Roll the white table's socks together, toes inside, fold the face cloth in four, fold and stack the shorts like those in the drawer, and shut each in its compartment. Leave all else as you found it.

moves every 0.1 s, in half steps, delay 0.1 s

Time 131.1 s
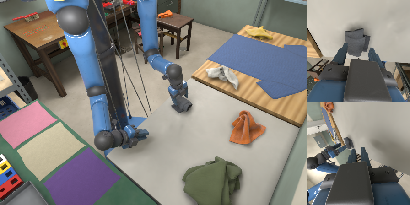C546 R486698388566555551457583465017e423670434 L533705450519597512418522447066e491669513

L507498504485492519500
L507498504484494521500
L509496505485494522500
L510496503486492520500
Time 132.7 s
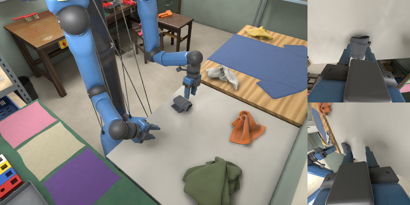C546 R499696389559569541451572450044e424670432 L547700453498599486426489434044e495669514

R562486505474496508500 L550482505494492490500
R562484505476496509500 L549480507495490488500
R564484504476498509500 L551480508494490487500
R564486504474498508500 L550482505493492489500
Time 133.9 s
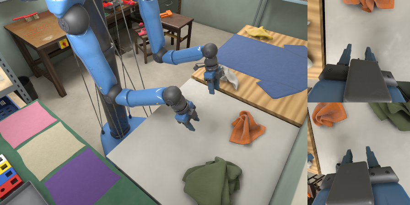C546 R546690395548588502455526414044e448665423 L580691452524594476435497424044e506667508

R574494512476490498500 L549492491496494491500
R573494514476490498500 L549492491496494491500
R574496512476490498500 L549492491497496489500
R569496512479490500500 L543492492497496489500
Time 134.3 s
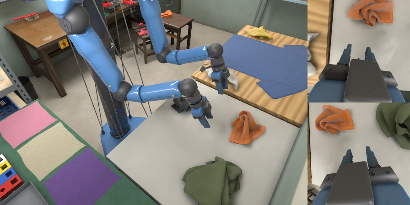C546 R565689398549586488463507407044e463660425 L592689450532591473438499421044e512665506

R542496508487494499500 L526494494
R512496502 L508498498
hold
hold
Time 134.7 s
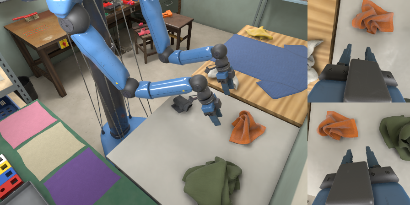C546 R573689399549585482467500406044e467658425 L598689449536589473439500420044e513665505

hold
hold
R500506500 L500504500
R500518500e500518500 L500516500e499518502
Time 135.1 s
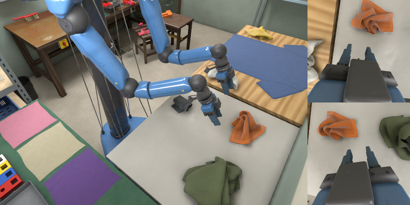C546 R572689399550585482467500406044e467658425 L597689449536589473439500421044e513665505

R499534502e500536500 L499534502e500536500
R499544502e500544500 L499546502e499544502
R500546500e500542500 L500548500e497542501
R500546500e500540500 L500546500e497542501
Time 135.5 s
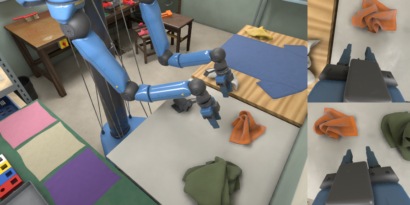C546 R572696399550585482467500406044e467664425 L597695449536589473439500421044e513671505

R500536500e501540498 L500536500e500540500
R500520500e503532499 L500520500e504532498
hold
hold
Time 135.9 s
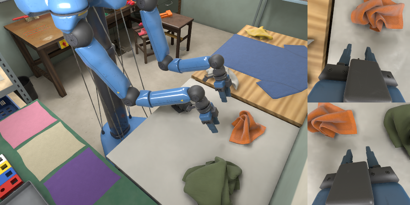C546 R572704399550585482467500406044e467673425 L597704449536589473439500421044e513680505

hold
hold
hold
R527512497
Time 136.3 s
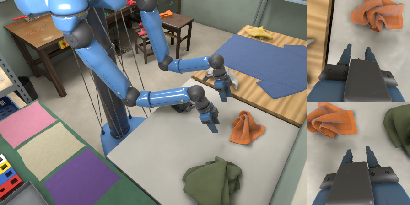C546 R572704399550585482467500406044e467673425 L597703449536589473439500421044e513680505

R554522494
R566524494500498500500
R566526494
R565524495
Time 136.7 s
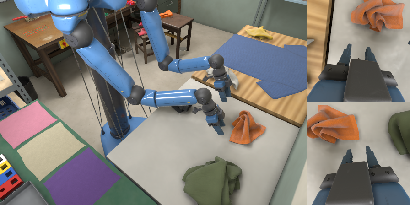C546 R582708398550585483467500405044e475668424 L597703449536589473439500420044e513680505

R560520495
R537512496
hold
hold
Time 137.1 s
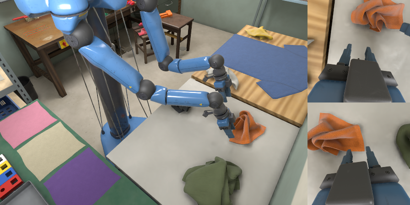C546 R594712397550585483468500405044e486658422 L597704449536589473439500420044e513680505

hold
hold
hold
R514510499500506500496
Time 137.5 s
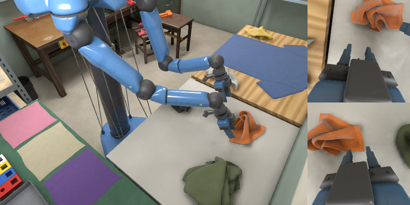C546 R594712397550585483468500405044e486658422 L597703449536589473439500421044e513680505

R529520498502512501500
R534522501501514503500
R531520502499514502500
R520518502500508500500
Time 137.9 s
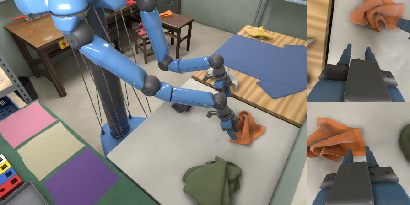C546 R599716397548586480461500408040e494650422 L597703449536589473439500420044e513680505

R504516500
R499516497
R498512499e535440495
R499506502e525452496
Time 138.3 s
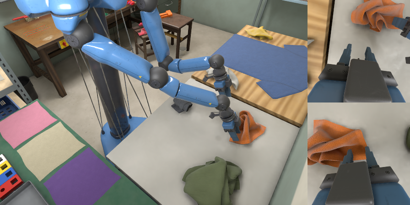C546 R601720397547586478458500409040e501639422 L597703449536589473439500421044e513680505

R499502502
hold
hold
hold
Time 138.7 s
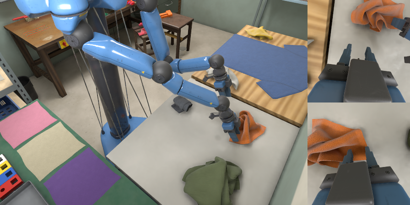C546 R601721397547586478458500409040e504632421 L597704449536589473439500421044e513680505

hold
hold
R499502502
R497504501
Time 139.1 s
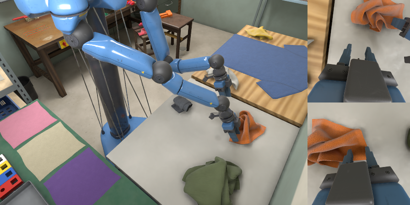C546 R601721397547586478458500409040e504632421 L597703449536589473439500421044e513680505

hold
hold
hold
R500500500500500500490
R499502502500500500490
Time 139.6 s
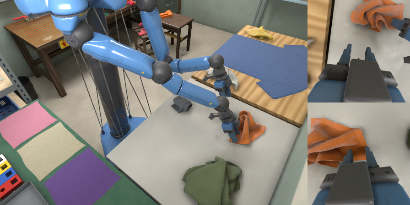C546 R601722397547586478458500409040e504633421 L597703449536589473439500421044e513680505

R497502501500500500490
R497502501
R499500502500500500490
R500500500500500500490
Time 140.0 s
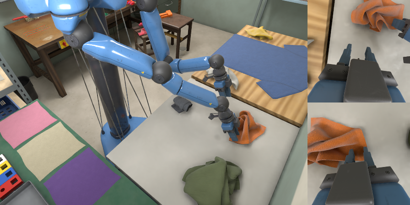C546 R601722397547586478458500409023e504632421 L597703449536589473439500421044e513680505

R498502499500500500490
R498500499500500500490
R500500500500500500490
hold
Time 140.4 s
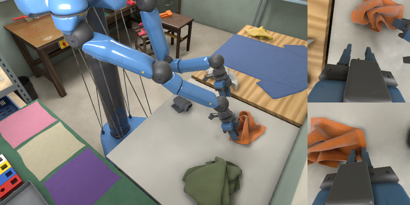C546 R601722397547585478458500409020e505632421 L597703449536589473439500421044e513680505

R498502499500500500495
R498500499500500500495
R499500502500500500495
hold
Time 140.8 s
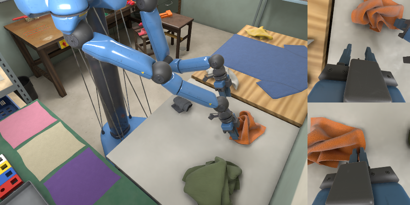C546 R601722397547585478458500409010e504633421 L597703449536589473439500421044e513680505

hold
hold
hold
hold
R498500499500500500490
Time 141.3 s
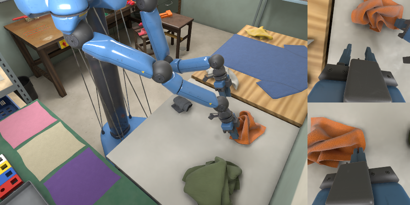C546 R601722397547586478458500409004e505632421 L597703449536589473439500421044e513680505

hold
hold
R500500500
hold
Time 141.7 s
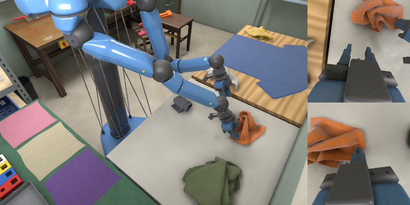C546 R601722397547585478458500409004e505631421 L597703449536589473439500421044e513680505

hold
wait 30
R499496497e466568504 L502500497500500500496
R494488499e445604508 L505498491
R487482499502500501500e450582506 L504498489
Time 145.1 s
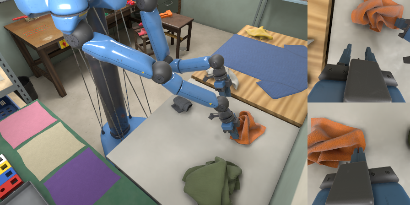C546 R601722397547586478457500410004e502636421 L597704449536589473439500421044e513680505

R485480498 L504498489498498499500
R480486491 L507500488
R472494484500502500500 L507504488
R470498480 L505504487
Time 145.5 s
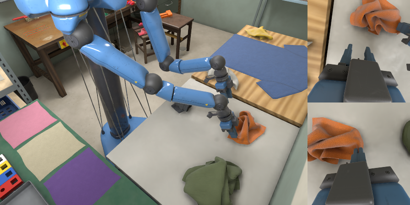C546 R597718396546586479457500410004e493651422 L599703446536589473440500420040e515679503

R470496480500502500500 L505504487
R468496479498504499500 L505504487
R468496479 L505504487
R470496480500502500500 L507504488
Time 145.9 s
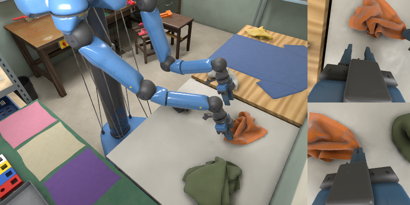C546 R590717392546586477455500411004e485659421 L600705443536589473440500420040e516678502

R470496480 L507504488
R471498479499502502500 L504504489
R471498479499504502500 L504502489
R470496480500504500500 L507504488
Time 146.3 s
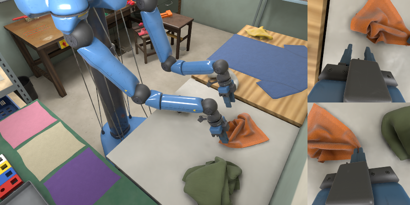C546 R584717387545586476454500411004e479664420 L602706440536589472440500420040e517678500

R468496479 L507504488
R470498480500502500500 L505504487
R471498481500504500500 L504504489
R484496488 L504502493
